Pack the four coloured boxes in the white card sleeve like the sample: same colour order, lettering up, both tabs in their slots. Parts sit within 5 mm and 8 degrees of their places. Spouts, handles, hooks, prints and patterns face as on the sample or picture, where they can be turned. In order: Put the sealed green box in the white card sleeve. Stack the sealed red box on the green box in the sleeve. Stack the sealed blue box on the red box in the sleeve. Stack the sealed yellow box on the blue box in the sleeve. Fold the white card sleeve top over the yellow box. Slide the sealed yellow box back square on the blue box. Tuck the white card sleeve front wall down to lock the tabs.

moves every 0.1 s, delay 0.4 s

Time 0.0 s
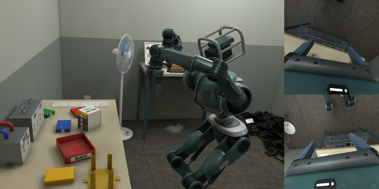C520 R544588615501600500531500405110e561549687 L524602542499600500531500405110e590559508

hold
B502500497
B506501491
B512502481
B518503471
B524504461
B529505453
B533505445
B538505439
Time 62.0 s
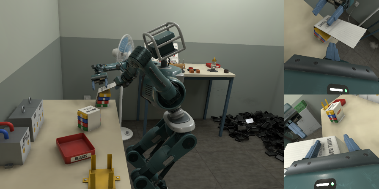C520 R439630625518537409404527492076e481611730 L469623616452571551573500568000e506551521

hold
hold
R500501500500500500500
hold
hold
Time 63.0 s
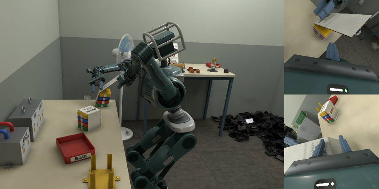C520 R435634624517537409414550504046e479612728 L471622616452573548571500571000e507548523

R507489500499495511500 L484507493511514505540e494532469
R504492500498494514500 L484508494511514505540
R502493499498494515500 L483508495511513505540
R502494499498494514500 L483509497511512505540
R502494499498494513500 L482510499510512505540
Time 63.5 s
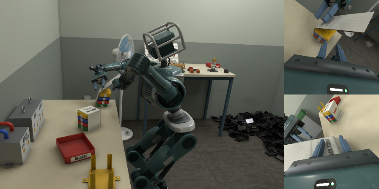C520 R439630625517537409410544501046e481611730 L465625613457563565582497558033e504559512

R501496500498495510500 L482510500509512504540
R501497500499497506500 L482510502509512504537
L483510503509511504500
L486509503508509503500
L489507503506507503500
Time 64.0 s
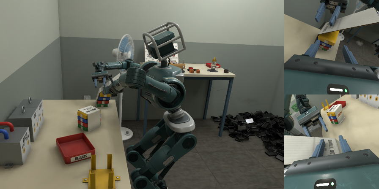C520 R440626624517537409402519490046e482611730 L456630611470545584593497536078e501572502

L493504501504504502500
L497501501
hold
hold
hold
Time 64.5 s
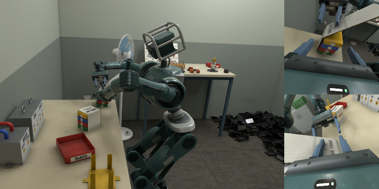C520 R440626624517537409402516488046e482611730 L448635611483532593598500518110e494578507

R497500500500500502511 L500502506
R494499500500499503523 L499505513
R492499499499498504500 L497510522
R493499499499498504500 L496512528
R496499499500499503500 L495513531
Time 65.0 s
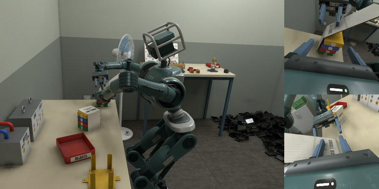C520 R440626624517537409402516488046e482611730 L448635612483531594598500518110e493579507

R499499500500499503500 L496512531
L497510525
L497507517500500500500
R501501500500500502500 L495503508
R502501500499499503500 L493501501
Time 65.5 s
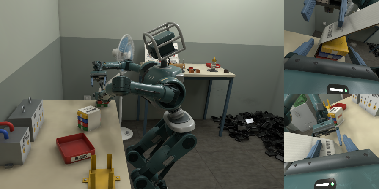C520 R437625624517538409402509485069e480611729 L445641625483531594598500518110e485586513

R501502500 L491500498
R500503500500499501500 L490500498e499497504
R499504500 L491500499e499498503
R499504499 L493500499500500500488
R498505499 L496500499
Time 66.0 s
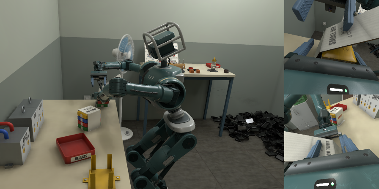C520 R438625624517537409401505484069e480611729 L442643631483531594598500518110e480591520

R498506499 L497500499500500500481
R498506500
R498506500 L500500500500500500489
R498506500
R499507500 L500501500500500500495
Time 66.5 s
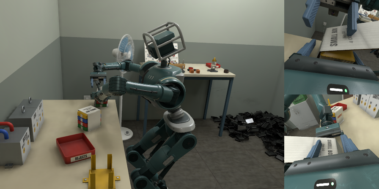C520 R437627624517537409402505483069e480612729 L439643631483531594598500517094e479589521

R499507500
R500507500
R500506500
R501506500
hold
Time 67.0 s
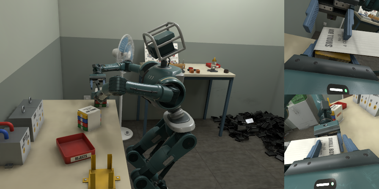C520 R436631624517537409402505483069e479613728 L439643631483531594598500517078e479589522

R500502500
hold
hold
L500500500500500500530
hold
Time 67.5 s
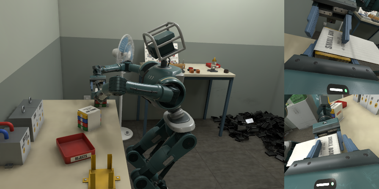C520 R436633624517537409402505483069e479614728 L439643631483531594598500517078e479589522

L500500500
hold
hold
hold
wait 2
L504505500497500499500
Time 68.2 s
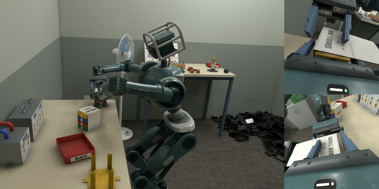C520 R436633624517537409402505483069e479614728 L439643631483531594598500517108e479589521

L507511499495500499500
R500501500 L505519498491500499500
L502525496488500498500
L500524496488500498500
L499519497491500499500
L497511498495500499500
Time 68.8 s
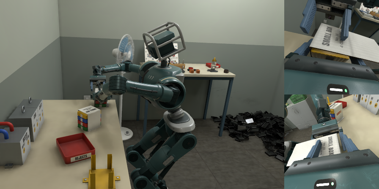C520 R436633624517537409402505483069e479614728 L441646630484535592598500517108e479588522

L495503499498500500488
L495500499
hold
hold
L500500500500500500489
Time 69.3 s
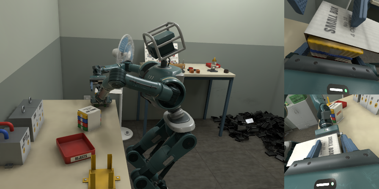C520 R436633624518537409402505483069e479614728 L440656629485550585598500517108e478582530

hold
hold
hold
L500500500500500500493
hold
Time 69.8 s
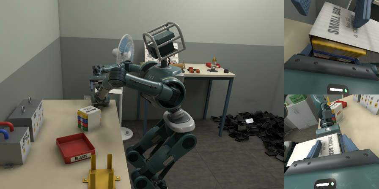C520 R436633624518537409402505483069e479614728 L439655629485550585598500517085e478581531

L500500501500500499497
hold
hold
R498499500501502499500
R498497501501503496500
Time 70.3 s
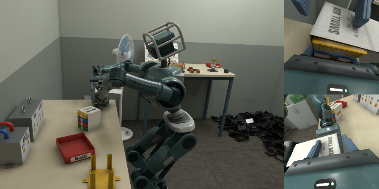C520 R436633624518537409402505483069e479614728 L439655628485550585598500517077e478581531

R501497501501504492500 L501500500500500500500
R504500501501505488497
R501503501502507484500e502495502
R497504502503509480490
R494504502503510477500
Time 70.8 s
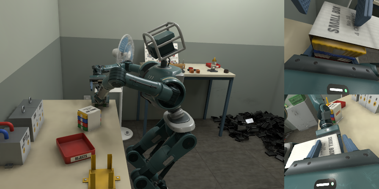C520 R436632624516537409401510486069e479614728 L439655629485550585598500518077e478581532

R495504501503509478489
R497502500502505487500
R499501499501501497500
hold
hold
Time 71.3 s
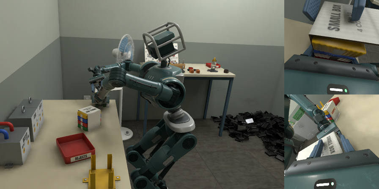C520 R435634625516537408410543502053e480612729 L439655629485550585598500518077e478581531

R500500500
hold
L500500500500500500523
hold
hold
hold
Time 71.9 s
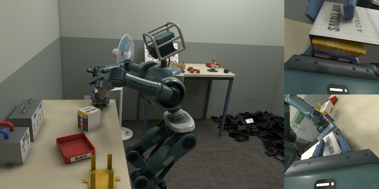C520 R435634624516538409413549505047e479612728 L439655629485550585598500518077e478581531

hold
hold
hold
hold
L500492497501500500504
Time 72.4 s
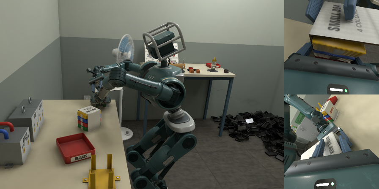C520 R435634624516538409413549505047e479612728 L439655629485550585598500518100e478581531

L501483493503500500500
L503475484504500500500
L506471476505500501500
L507470469505500501500
L508473468504500500500
L507480474503500500500e519488477
L505487483502500500500e513495483
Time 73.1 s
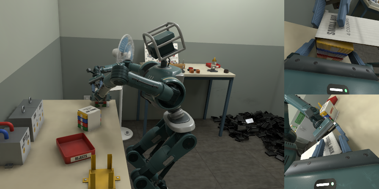C520 R435634624516538409413549505047e479612728 L441647624484547587598500518104e481577527

L502493491e507497492
Le502498498
hold
hold
L500500500
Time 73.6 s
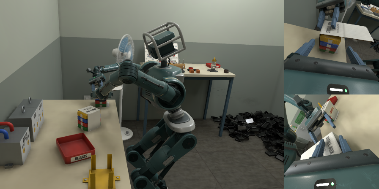C520 R435634624516538409413549505047e479612728 L445636611484541590598500518104e492570514

hold
L501499500500500500460
L506496500498497499460
L512492500496493498460
L520488500493489497460
L524485500491486496460
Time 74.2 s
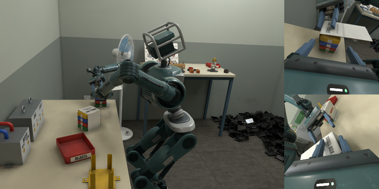C520 R435634624516538409413549505047e479612728 L445636610484541590598500518104e492570514

L526485501490485496460
L525487502490485495460
L523489504490485495460
L523490506490485496460e512479515
L522491507490485496461
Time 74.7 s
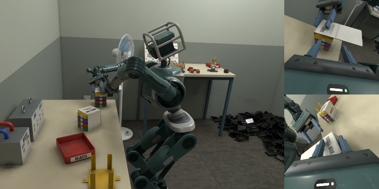C520 R435634624516538409413549505047e479612728 L454630611471551581593497536062e500563511

L520492507490485496500
L517494507492487496500
L513495505494490497500
L508497503496494498500
hold
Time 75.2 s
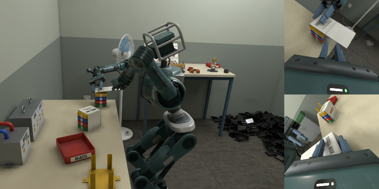C520 R435634624516538409413549505047e479612728 L466624614456567560579498561017e508551517

hold
L500500500500500500500
hold
hold
R502502500499497507500 L500501507
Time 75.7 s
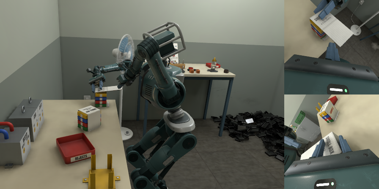C520 R435634624516538409413549505047e479612728 L471622617452573548571500571000e513543528

R503504499498495513500 L500503515e496497519
R503505499498495512500 L501505528e492496532
R502504500499496509500 L501507537e487498541
R501503500 L501512538e484502542
L501517531
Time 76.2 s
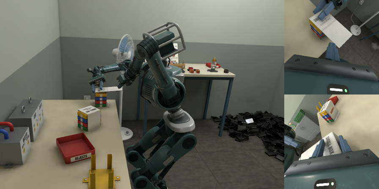C520 R435634624516537409410543502047e479612729 L471622619452573548570500571000e513542529

L502524519
L501530507
L498532500e476520511
L494532498e476522508
L489531498e476524505
